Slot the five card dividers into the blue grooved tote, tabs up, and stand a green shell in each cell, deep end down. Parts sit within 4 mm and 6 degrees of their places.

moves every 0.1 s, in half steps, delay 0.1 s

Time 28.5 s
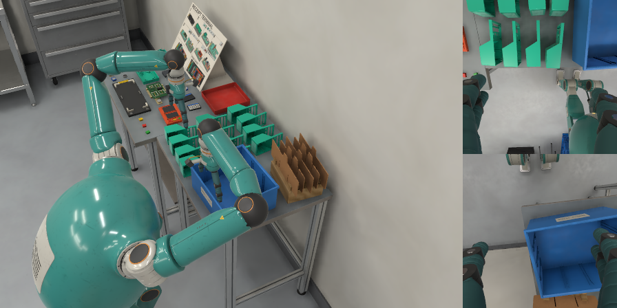C544 R483793521500600501462499592126t500425646i512574647m488574647e513746452 L451783601500600500539500408126t500575645i512426647m488426647e378739603

hold
R500492500e507516508 L498492499e502506510
R498478499501500498500e514534521 L498476499e504506520
R498464499e513534527 L500464500501500498500e503490517
R500462500e505522525 L500462500e500470509
R500472500e503520521 L500472500e501468503
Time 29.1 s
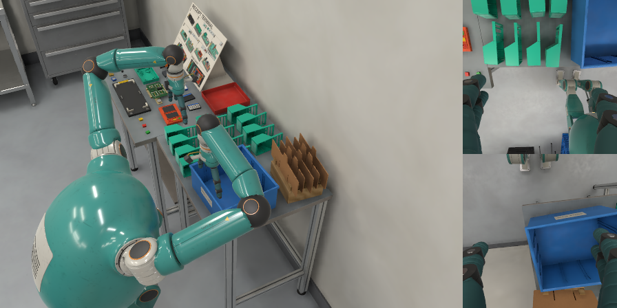C544 R482787520500600501461499592126t500425646i512574647m488574647e515751456 L451777601501600501539500408126t500575645i512426647m488426647e378739606

R502492501499500502500e502530519 L502492501499500502500e504482502
Re502526514 Le505500503
hold
L500498500
hold
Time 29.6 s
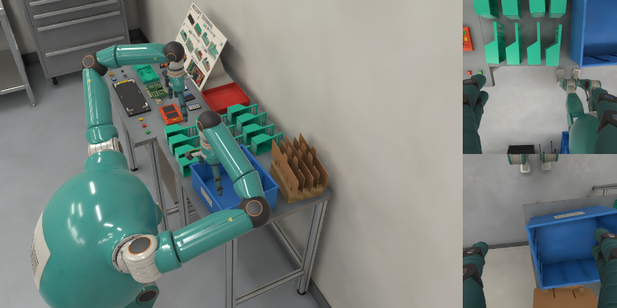C544 R483785521500600501462499592126t500425646i512574647m488574647e516757459 L451775601500600500539500408126t500575645i512426647m488426647e379735606

Lt500497500i500503500m500503500
R503502490 L502500496t500488500i500512500m500512500
R505502476e507492472 L504502493t500488500i500512500m500512500
R512502450e511472438 L505502487t500490500i500511500m500511500
R517502426e511462407 L507502481t500493500i500511500m500511500
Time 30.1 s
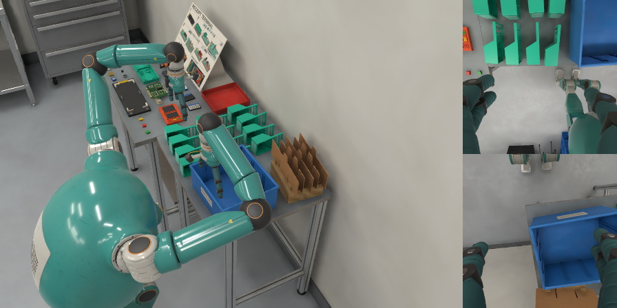C544 R484785517500600501461499592126t500425646i512574647m488574647e517756457 L451775600500600500539500408109t500564646i512437647m488437647e379734606

R522504403e504454381 L510504476t500494500i500511500m500511500
R524502389e496458361 L513504471t500494500i500511500m500511500
R524502382e490482363 L513506466t500494500i500511500m500511500
R524504382e486506368 L515506461t500493500i500511500m500511500
R526506381e474514368 L516506459t500492500i500511500m500511500
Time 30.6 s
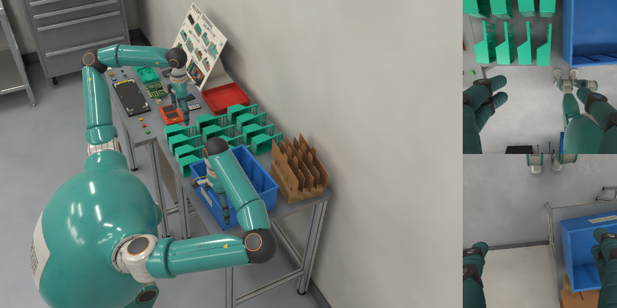C544 R490786489500600502461498592126t500425646i512574647m488574647e517747424 L454776592500600501539500408085t500555646i512453647m488453647e381729603

R528504382497500501500 L517506457499500502500t500491500i500511500m500511500
R525504383 L517506457t500491500i500512500m500512500
R525506383 L517508457t500491500i500512500m500512500e521482486
R525504383 L514508458t500492500i500512500m500512500e522492496
R526504381 L515508461t500490500i500513500m500513500e523496498
